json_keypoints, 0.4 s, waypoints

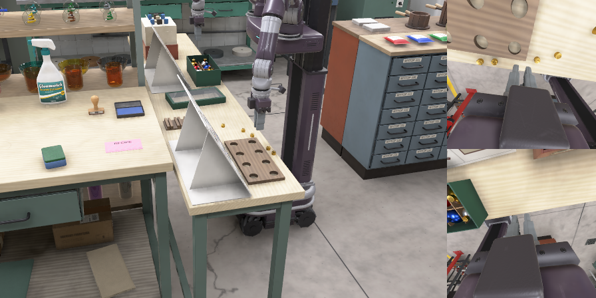R 329 -385 133, 0 -1 -100, 0 -100 1, 13. L 314 574 68, -1 -1 -100, -1 -100 1, 13. Base. Camera 882 2032 841, -25 -84 -49, -96 27 2
{"right": {"points": [329.1, -384.4, 252.7, 329.0, -368.8, 132.5, 329.0, -402.1, 132.8]}, "left": {"points": [314.8, 575.0, 187.9, 314.0, 556.8, 68.1, 314.3, 590.3, 67.7]}, "base": [0.0, 0.0, 0.000]}

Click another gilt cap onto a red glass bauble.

{"right": {"points": [329.2, -384.0, 252.3, 329.1, -368.3, 132.2, 329.1, -401.6, 132.5]}, "left": {"points": [301.9, 668.1, 177.0, 301.1, 651.3, 57.0, 301.4, 684.7, 57.0]}}
